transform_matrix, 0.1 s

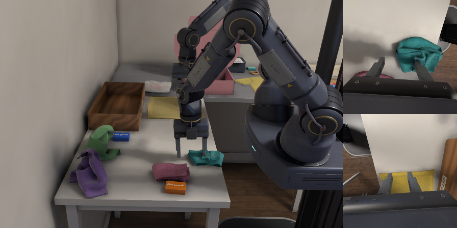R 400 -211 910, 0 0 -100, 100 -1 0, 36. L 388 61 802, -8 0 -100, -100 3 8, 74. Base. Camera 489 971 1371, -3 -91 -42, -100 2 3
right matrix: 0.010 1.000 0.004 0.400 1.000 -0.010 0.000 -0.211 0.000 0.004 -1.000 0.910; gripper: 0.036
left matrix: -0.026 -0.997 -0.078 0.388 -1.000 0.026 0.002 0.061 0.000 0.078 -0.997 0.802; gripper: 0.074
base: 0.000 0.000 0.000

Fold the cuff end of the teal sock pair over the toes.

right matrix: 0.010 1.000 0.004 0.399 1.000 -0.010 0.000 -0.211 0.000 0.004 -1.000 0.910
left matrix: -0.026 -1.000 -0.018 0.386 -1.000 0.026 -0.001 0.060 0.001 0.018 -1.000 0.804; gripper: 0.067
